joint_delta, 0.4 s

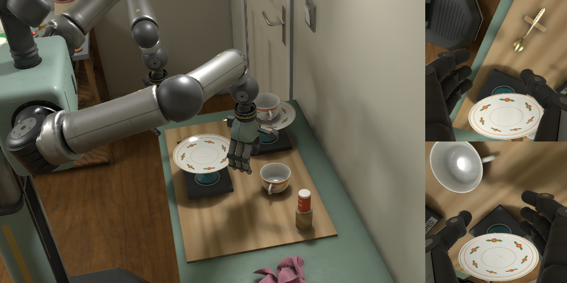R joints 110 15 -115 84 -73 21 -72, 582 -84 154, 0 0 -100, -64 -77 0, 65, tips 0 -43 145, 23 41 147, 0 40 147, -23 40 147. L joints 119 37 -113 137 -70 12 30, 371 153 158, 0 0 -100, 92 38 0, 65, tips 0 42 145, 23 -41 147, 0 -41 147, -23 -41 147. Torso joints 700. Base. Camera 350 -1281 1153, 9 79 -61, 98 -17 -8

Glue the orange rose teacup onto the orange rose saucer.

R499486494465498511479501t500500500i500500500m500500500r500500500 L510517502515493510499500t500500500i500500500m500500500r500500500 B500500500
